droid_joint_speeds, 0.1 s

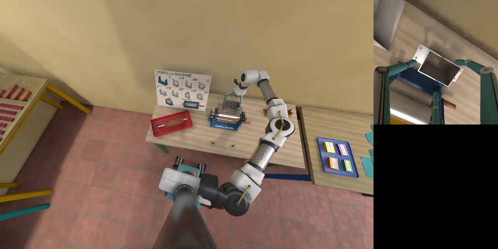R joints 103 28 -110 51 -74 83 -76, 710 -198 121, -1 0 -100, 12 -99 0, 117, tips 0 -65 200, 56 32 199, -56 32 199. Torso joints 319. Base. Camera 85 8 1018, 34 11 -93, 28 -96 -1

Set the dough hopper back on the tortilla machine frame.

[-0.05, 0.01, 0.00, 0.01, -0.02, -0.05, 0.01, 0.33, 0.000, 0.000, 0.000, 0.000, 0.000, 0.000, 0.000, 0.000, 0.000, 0.000, 0.000, 0.000, 0.00]
